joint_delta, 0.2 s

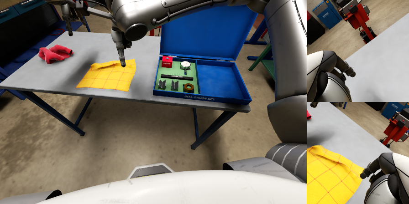R joints 105 42 -80 122 74 -81 108, 563 59 1008, -8 13 -99, 100 0 -8, 74, tips 9 -10 133, 17 112 134, 6 47 80, -11 43 72. L joints 88 59 -69 79 82 -65 28, 813 276 1021, 0 0 -100, -97 25 0, 73, tips 9 10 133, 16 -112 134, 7 -47 80, -11 -44 71. Torso joints 582. Base. Head -8 54. Camera 129 -8 1271, 58 -8 -81, -14 -99 0

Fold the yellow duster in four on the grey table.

R540495468495524439556501t500500500m500500500r501500501 L499500500501499501501501t500500500i500500500m500500500r500500500 T501 B500500500 E499499
